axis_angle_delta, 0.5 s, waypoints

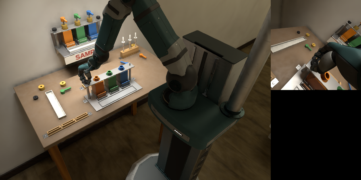R 246 -480 981, 10 2 -99, 20 -98 0, 19, tips 11 29 124, 21 61 125, 4 63 125. Base. Camera 571 369 1720, -46 -58 -67, -79 61 2

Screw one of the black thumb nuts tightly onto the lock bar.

position: -0.3 0.0 0.1; rotation: 0.02 -0.62 -0.79 21.8; gripper: 0.4; thumb: 1.1 2.6 -0.9; index: -0.1 -1.4 -0.5; middle: 0.0 -1.0 -0.4
base: 0.0 0.0 0.0
